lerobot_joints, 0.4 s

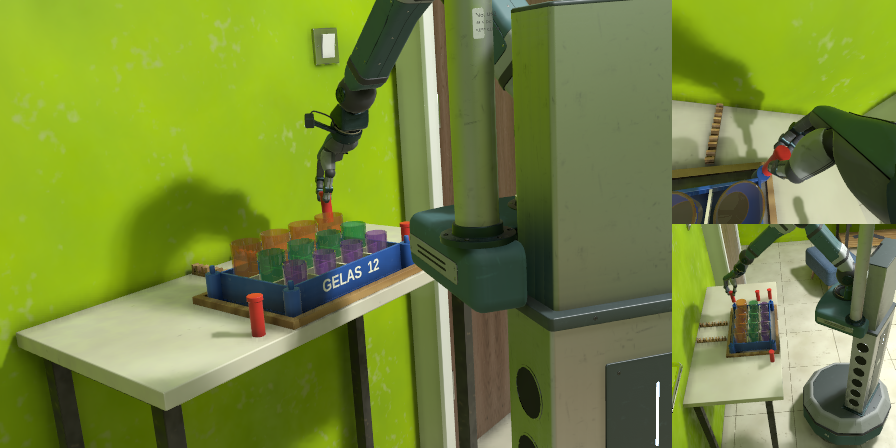R joints -19 32 101 13 24, 623 224 135, -9 22 -97, 100 1 -10, 15, tips 15 30 124, 21 60 126, 4 61 125. Torso joints 612. Base. Camera -848 504 411, 96 -19 -22, -22 -97 -8
{"j1.pos": -19.1, "j2.pos": 32.4, "j3.pos": 101.1, "j4.pos": 12.8, "j5.pos": 23.6, "grip.pos": 16, "thumb_x.pos": 14.9, "thumb_y.pos": 30.3, "thumb_z.pos": 124.5, "index_x.pos": 21.2, "index_y.pos": 59.8, "index_z.pos": 125.6, "middle_x.pos": 3.7, "middle_y.pos": 60.8, "middle_z.pos": 124.6, "t1.pos": 611.8, "forward.pos": 0.0, "left.pos": 0.0, "turn_left.pos": 0.0}

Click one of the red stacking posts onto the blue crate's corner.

{"j1.pos": -19.2, "j2.pos": 38.9, "j3.pos": 87.8, "j4.pos": 29.7, "j5.pos": 22.6, "grip.pos": 0, "thumb_x.pos": 16.1, "thumb_y.pos": 40.3, "thumb_z.pos": 122.1, "index_x.pos": 20.7, "index_y.pos": 52.1, "index_z.pos": 123.0, "middle_x.pos": 3.8, "middle_y.pos": 58.2, "middle_z.pos": 123.7, "t1.pos": 611.8, "forward.pos": 0.0, "left.pos": 0.0, "turn_left.pos": 0.0}
